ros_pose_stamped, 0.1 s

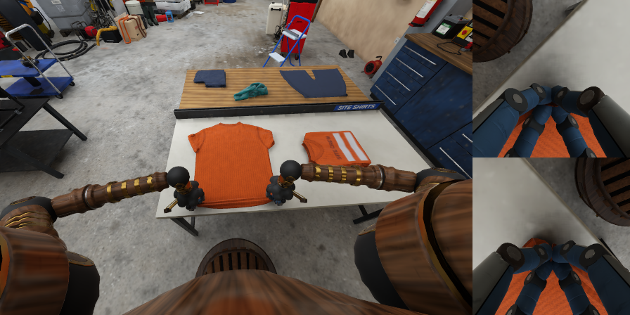R 395 -242 36, 0 0 -100, 0 100 0, 2, tips 0 -10 179, 10 2 179, 1 12 180, -10 2 180. L 402 187 36, 0 1 -100, 0 100 1, 2, tips 0 10 180, 9 0 180, -2 -12 178, -12 -4 181. Base. Head -5 55. Camera 107 -7 846, 57 -5 -82, -9 -100 0
right_pose: {position: {x: 0.3950, y: -0.2422, z: 0.0356}, orientation: {x: 0.000, y: 1.000, z: 0.001, w: 0.000}}
right_gripper: {position: 0.0025}
right_thumb: {thumb_x: 0.0000, thumb_y: -0.0103, thumb_z: 0.1795}
right_index: {index_x: 0.0104, index_y: 0.0024, index_z: 0.1786}
right_middle: {middle_x: 0.0010, middle_y: 0.0118, middle_z: 0.1798}
right_ring: {ring_x: -0.0104, ring_y: 0.0021, ring_z: 0.1803}
left_pose: {position: {x: 0.4025, y: 0.1869, z: 0.0363}, orientation: {x: 0.001, y: -1.000, z: -0.003, w: 0.001}}
left_gripper: {position: 0.0021}
left_thumb: {thumb_x: 0.0000, thumb_y: 0.0102, thumb_z: 0.1802}
left_index: {index_x: 0.0090, index_y: 0.0004, index_z: 0.1798}
left_middle: {middle_x: -0.0018, middle_y: -0.0115, middle_z: 0.1783}
left_ring: {ring_x: -0.0124, ring_y: -0.0038, ring_z: 0.1807}
base: {forward: 0.0000, left: 0.0000, turn_left: 0.000}
head: {pan: -0.087, tilt: 0.958}

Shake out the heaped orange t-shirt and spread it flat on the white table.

right_pose: {position: {x: 0.4039, y: -0.2422, z: 0.0293}, orientation: {x: 0.000, y: 1.000, z: 0.001, w: 0.001}}
right_gripper: {position: 0.0000}
right_thumb: {thumb_x: 0.0000, thumb_y: 0.0218, thumb_z: 0.1561}
right_index: {index_x: -0.0311, index_y: -0.0004, index_z: 0.1428}
right_middle: {middle_x: 0.0001, middle_y: -0.0327, middle_z: 0.1421}
right_ring: {ring_x: 0.0352, ring_y: 0.0004, ring_z: 0.1408}
left_pose: {position: {x: 0.4119, y: 0.1867, z: 0.0302}, orientation: {x: 0.001, y: -1.000, z: -0.002, w: 0.000}}
left_gripper: {position: 0.0001}
left_thumb: {thumb_x: 0.0000, thumb_y: -0.0239, thumb_z: 0.1550}
left_index: {index_x: -0.0351, index_y: -0.0002, index_z: 0.1415}
left_middle: {middle_x: -0.0001, middle_y: 0.0300, middle_z: 0.1435}
left_ring: {ring_x: 0.0344, ring_y: 0.0000, ring_z: 0.1412}
base: {forward: -0.0001, left: 0.0000, turn_left: 0.000}
head: {pan: -0.089, tilt: 0.959}
